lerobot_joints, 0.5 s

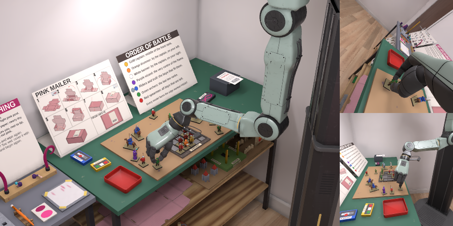R joints 30 -6 93 36 -61 -78, 501 -110 62, 18 -13 -98, 82 56 8, 0, tips 20 41 148, 22 69 150, 8 52 84, -13 49 74. Torso joints 830. Base. Camera 287 1518 1370, 8 -83 -55, -100 -9 -1
{"j1.pos": 29.7, "j2.pos": -6.1, "j3.pos": 93.0, "j4.pos": 36.3, "j5.pos": -61.4, "j6.pos": -78.0, "grip.pos": 0, "thumb_x.pos": 19.8, "thumb_y.pos": 41.4, "thumb_z.pos": 147.9, "index_x.pos": 22.2, "index_y.pos": 69.1, "index_z.pos": 149.5, "middle_x.pos": 8.0, "middle_y.pos": 52.5, "middle_z.pos": 83.8, "ring_x.pos": -13.2, "ring_y.pos": 48.9, "ring_z.pos": 74.5, "t1.pos": 830.3, "forward.pos": 0.0, "left.pos": 0.0, "turn_left.pos": 0.0}

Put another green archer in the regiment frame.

{"j1.pos": 43.5, "j2.pos": 3.4, "j3.pos": 91.5, "j4.pos": 40.4, "j5.pos": -80.7, "j6.pos": -90.2, "grip.pos": 0, "thumb_x.pos": 20.5, "thumb_y.pos": 49.2, "thumb_z.pos": 145.6, "index_x.pos": 23.4, "index_y.pos": 60.8, "index_z.pos": 146.6, "middle_x.pos": 8.2, "middle_y.pos": 52.6, "middle_z.pos": 77.0, "ring_x.pos": -13.2, "ring_y.pos": 50.2, "ring_z.pos": 68.5, "t1.pos": 830.3, "forward.pos": -0.1, "left.pos": 0.0, "turn_left.pos": 0.0}
